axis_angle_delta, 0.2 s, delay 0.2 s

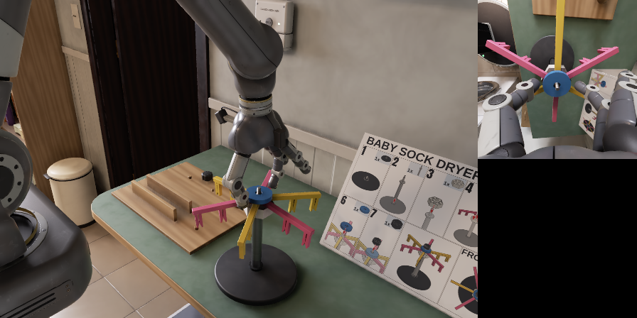R 518 -71 1071, 9 0 -100, 100 -2 9, 67, tips 0 -46 176, 30 114 166, 0 44 178, -30 116 165. Base. Camera -2 -524 1497, 63 62 -46, 70 -71 1

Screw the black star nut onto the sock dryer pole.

position: 1.6 3.3 3.7; rotation: 0.10 0.74 0.67 1.1; gripper: 4.9; thumb: 0.0 1.0 0.0; index: 0.0 1.0 -0.8; middle: 0.0 -1.0 0.0; ring: 0.0 0.8 -0.6
base: 0.0 0.0 0.0
